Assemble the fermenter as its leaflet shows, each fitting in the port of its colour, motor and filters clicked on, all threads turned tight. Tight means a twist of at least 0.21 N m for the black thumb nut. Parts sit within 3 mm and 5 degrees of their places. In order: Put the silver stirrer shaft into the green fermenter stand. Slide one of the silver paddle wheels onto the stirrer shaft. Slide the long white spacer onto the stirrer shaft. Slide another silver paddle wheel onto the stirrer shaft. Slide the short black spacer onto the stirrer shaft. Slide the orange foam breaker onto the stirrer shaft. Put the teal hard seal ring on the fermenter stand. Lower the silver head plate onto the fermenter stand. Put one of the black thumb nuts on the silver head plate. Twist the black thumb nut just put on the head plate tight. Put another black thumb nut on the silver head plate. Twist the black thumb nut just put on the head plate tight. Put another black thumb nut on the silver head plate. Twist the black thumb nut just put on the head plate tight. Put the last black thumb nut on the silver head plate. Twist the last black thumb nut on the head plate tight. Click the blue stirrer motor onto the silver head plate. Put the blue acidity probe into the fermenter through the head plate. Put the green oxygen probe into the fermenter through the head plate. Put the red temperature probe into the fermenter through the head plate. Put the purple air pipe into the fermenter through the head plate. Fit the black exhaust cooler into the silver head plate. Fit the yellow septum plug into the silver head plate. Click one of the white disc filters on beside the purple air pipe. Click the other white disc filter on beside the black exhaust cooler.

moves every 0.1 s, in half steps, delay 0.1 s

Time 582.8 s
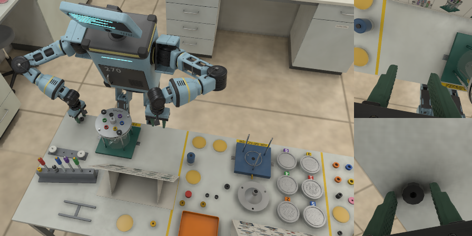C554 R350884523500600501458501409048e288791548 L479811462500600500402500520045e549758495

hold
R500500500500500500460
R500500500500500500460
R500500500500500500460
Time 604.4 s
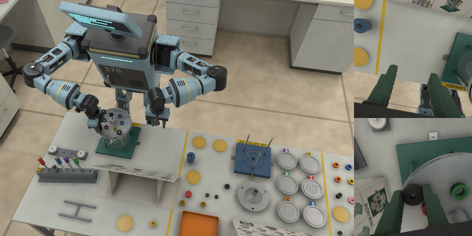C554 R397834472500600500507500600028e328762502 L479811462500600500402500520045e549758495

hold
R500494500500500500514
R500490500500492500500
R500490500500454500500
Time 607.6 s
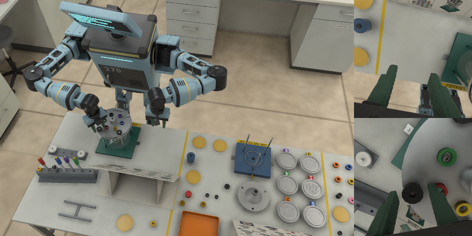C554 R397833472499600499570501571042e327769501 L479811462500600500402500520045e549758495

R500506500500476500500
hold
R500502500
R500502500500502500477
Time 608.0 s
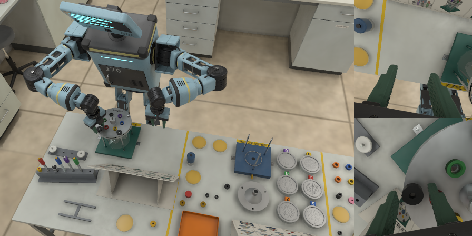C554 R397833472499600500555501583042e326770502 L479811462500600500402500520045e549758495

hold
hold
hold
R500500500500508500500
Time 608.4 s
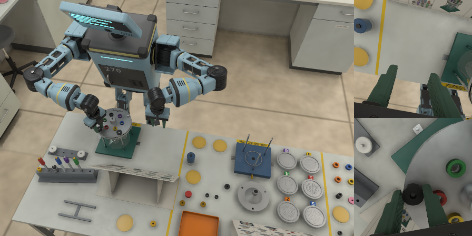C554 R397834472499600500556501583028e326770502 L479811462500600500402500520045e549758495

R500500500500546500500
R500500500500586500500e500494500
R500500500500604500500
R500500500500608500500
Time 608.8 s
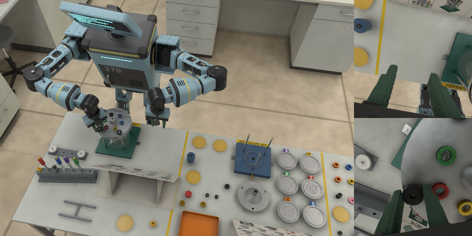C554 R397834472499600500586501551028e326769502 L479811462500600500402500520045e549758495

R500500500500608500500e503496499
R500500500500608500500
R500498500500610500500
R500498500499610502500e503496499
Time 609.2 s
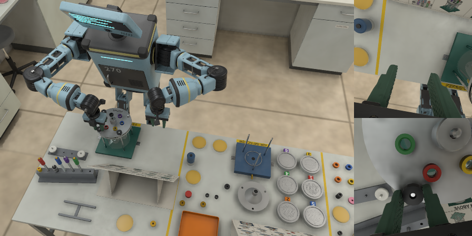C554 R397834472499600500593501463028e327769501 L479811462500600500402500520045e549758495

R500498500499610502500
R500498500500608500500e503492499
R500498500502608501500
R499498502502608501500
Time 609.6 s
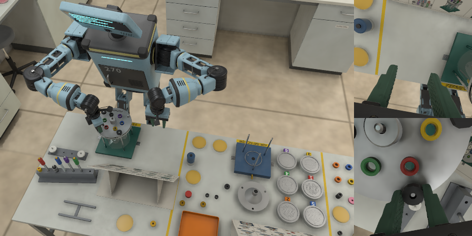C554 R397834472499600500536500407028e327768501 L479811462500600500402500520045e549758495

R499498502502610501500e503494499
R499498502502610501500
R499498502502610501500
R499498502502610501500e503494499
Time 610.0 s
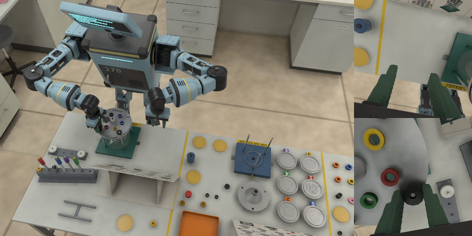C554 R397834472499600500465500406028e327768501 L479811461500600500402500520045e549758495

R499498502502610501500
R499498502502610501500
R499498502500608500500
R499498502500608500500e502492501
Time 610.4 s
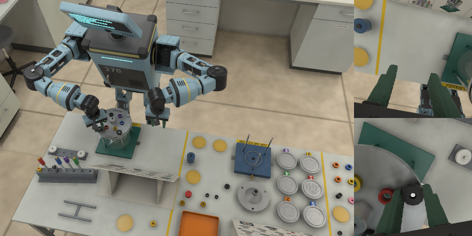C554 R397834472499600501404499471028e327767501 L479811461500600500402500520045e549758495

R499498502502610501500
R500498500502610501500
R500498500500608500500e503490499
R500498500499608502500
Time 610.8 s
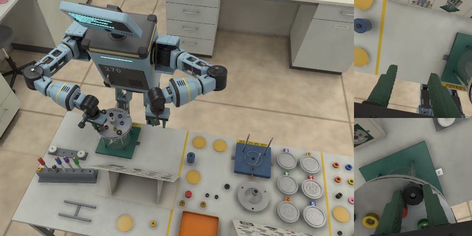C554 R397834472500600501409500542028e327767501 L479811462500600500402500520045e549758495

R500498500499608502500
R500498500500608500500e502492501
R500498500502610501500
R500498500502602501500
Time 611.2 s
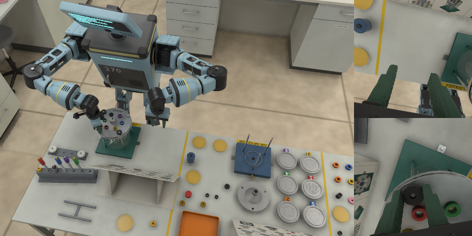C554 R397834472500600500478500598028e327764502 L479811462500600500402500520045e549758495

R500498500500564500500
hold
hold
R500498500500500500500
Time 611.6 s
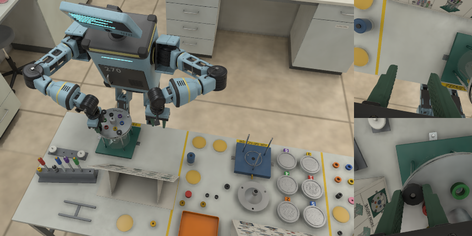C554 R397834472500600500506500600028e327765502 L479811462500600500402500520045e549758495

R500496500500500500514
R500492500
R500490500500492500500
R499496502500454500500
R500500500500414500500e503500499
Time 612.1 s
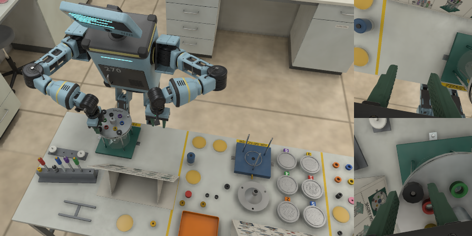C554 R397833472500600500504500600042e327764502 L479811462500600500402500520045e549758495

R500500500500394500500
R500500500500392500500
R499502502500392500500e501506498
R500500500500392500500
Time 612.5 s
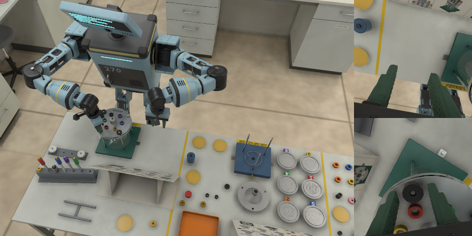C554 R397833472500600500429500571042e327765502 L479811462500600500402500520045e549758495

R502498501500392500500
R500500500500390500500e503504499
R500500500500390500500
R500500500500392500500
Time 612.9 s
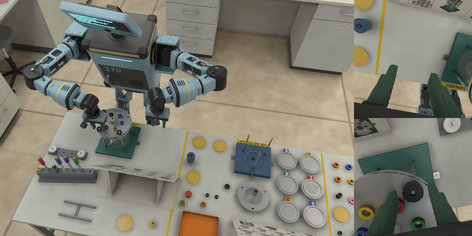C554 R397833472499600501400499507042e327766501 L479811462500600500402500520045e549758495

R500502500500390500500e501502498
R500500500500392500500
R500498500500392500500
R500498500500390500500e500502500
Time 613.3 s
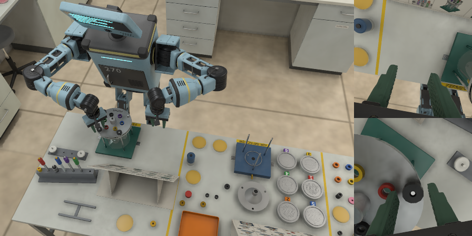C554 R397833472499600500427499432042e327767501 L479811462500600500402500520045e549758495

R500502500500390500500
R500500500500390500500
R498500499500392500500e500502500
R500500500500392500500
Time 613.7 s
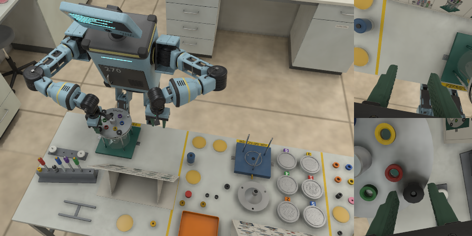C554 R397832472499600500511500401042e327768501 L479811462500600500402500520045e549758495

R500500500500390500500
R500500500500392500500e500500500
R500500500500392500500
R500500500500392500500
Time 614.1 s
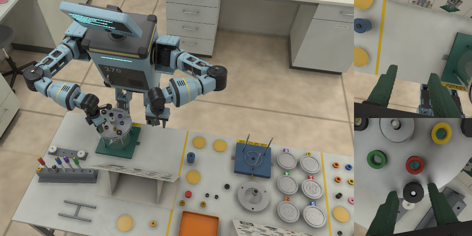C554 R396832472498600500580501440042e327768501 L479811462500600500402500520045e549758495

R500500500501392498500e499502502
R500500500501390498500
R500500500500390500500
R500502500500392500500e500502500
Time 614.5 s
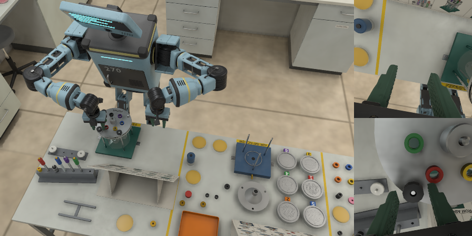C554 R396832472499600500600501509042e326769502 L479810462500600500402500520045e549757495

R501500498500392500500
R500502500500398500500
R501506503501436498500
R500506500500478500500
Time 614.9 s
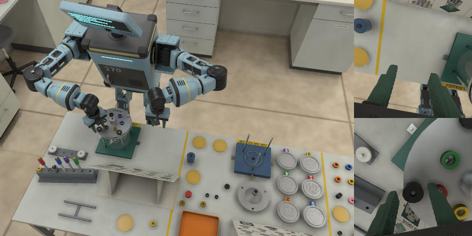C554 R397833472499600500564501577042e327770502 L479811462500600500402500520045e549757495

hold
R500500500500500500500
R500500500500500500477
hold
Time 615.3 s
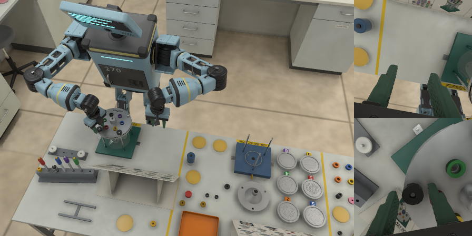C554 R397833472499600500555500583042e326771502 L479811462500600500402500520045e549757495

hold
hold
R500500500500508500500
R500500500500546500500e500494500
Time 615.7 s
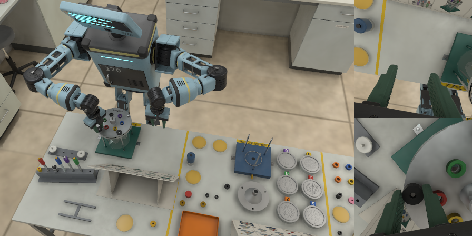C554 R396834472499600500555501583028e326771502 L479811462500600500402500520045e549757495

R500500500500586500500
R500500500500604500500
R500500500500608500500e500494500
R500500500500608500500
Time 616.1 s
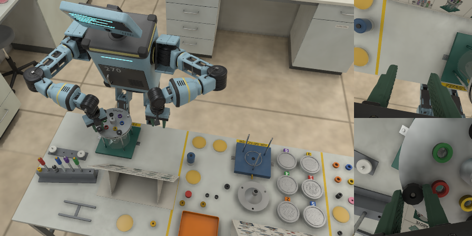C554 R397834472499600500594501534028e327770502 L479811462500600500402500520045e549757495

R500500500499608502500
R500500500499608502500
R500500500499608502500e503494499
R500500500499608502500
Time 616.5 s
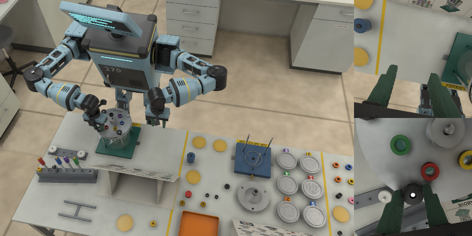C554 R397834472499600500589501454028e327770501 L479811462500600500402500520045e549757495

R500498500500608500500
R500498500500608500500e501494498
R499498502502608501500
R499498502502608501500
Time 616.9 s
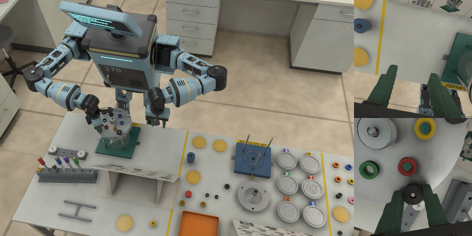C554 R397834472499600500528500404028e327769501 L479811462500600500402500520045e549758495

R499498502502608501500e502494501
R499498502502608501500
R499498502502608501500
R499498502502608501500e503496499
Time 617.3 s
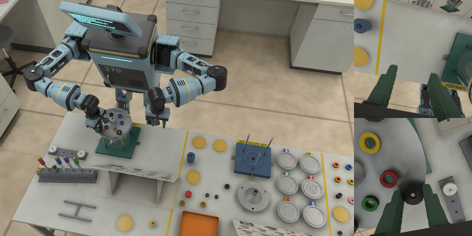C554 R397834472499600500449500414028e327769501 L479811462500600500402500520045e549758495

R499498502502608501500
R499498502500608500500
R499498502499608502500e500494500
R499498502502608501500
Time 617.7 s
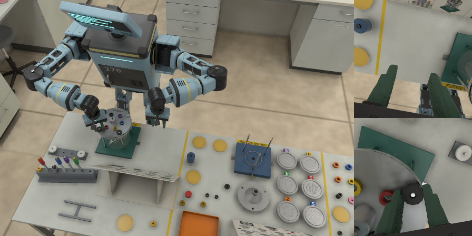C554 R397834472499600500402500478028e327768501 L479811461500600500402500520045e549758495

R499498502502600501500
R500498500500566500500e502492501
R500498500
hold
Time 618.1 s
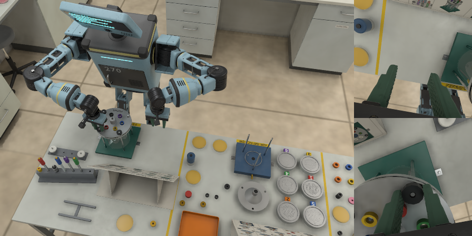C554 R397834472500600501406500535029e327767502 L479811462500600500402500520045e549757495

hold
R500498500500502500515
hold
hold
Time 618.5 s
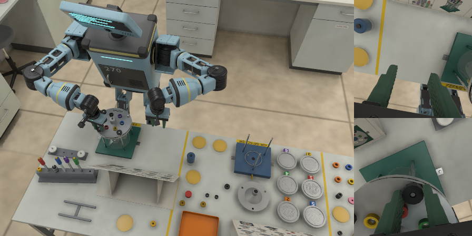C554 R397834472500600501406500535029e327767502 L479811462500600500402500520045e549757495

hold
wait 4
R500502500
hold
hold
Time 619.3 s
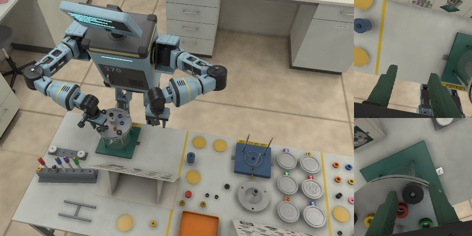C554 R397834472500600501407500536044e327767502 L479811462500600500402500520045e549757495

hold
R494476504
R481454507
R454452513501496498500
